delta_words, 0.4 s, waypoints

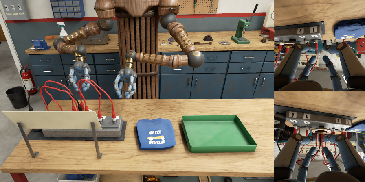R -374 585 1063, 10 56 -82, 77 -57 -28, 42, tips 0 -31 179, 31 0 179, 0 31 179, -30 0 179. L -102 618 1013, -18 56 -81, 78 59 23, 42, tips 0 31 179, 31 0 179, 0 -30 179, -30 1 179. Base. Camera 787, -2 51 86, 100 3 0

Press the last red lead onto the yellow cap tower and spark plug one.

R left 1 away 2 tipaway 0 close 1t500500500i501500500m500501500r500500500 L right 1 away 2 tipaway 0 close 1t500500500i500500500m500500500r500500500 B500500500
